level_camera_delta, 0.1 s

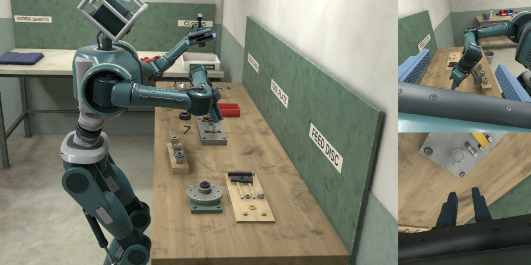R 102 636 1799, 43 90 1, 45 -22 86, 25. L 25 359 2011, 6 7 -100, -96 28 -4, 110. Base. Camera 758, 1 36 93, 100 -4 0

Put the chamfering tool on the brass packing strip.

R505501479507517501500 L500500500 B500500500
